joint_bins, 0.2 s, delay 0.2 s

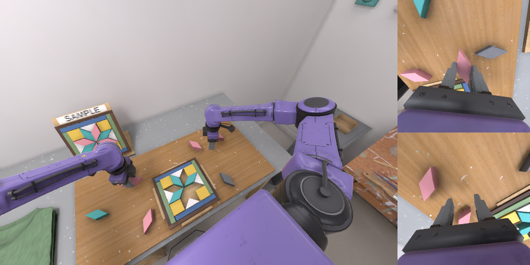R joints 88 69 70 104 -73 -82 1, 465 -345 74, -1 1 -100, -85 52 1, 48. L joints 100 23 59 96 -63 -74 -31, 481 70 96, 1 0 -100, 86 -50 1, 33. Torso joints 808. Base. Camera 115 -42 719, 53 -34 -77, -54 -84 0

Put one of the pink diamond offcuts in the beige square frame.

126 125 129 112 132 131 122 131 125 108 132 130 126 127 134 0 129 128 128 128
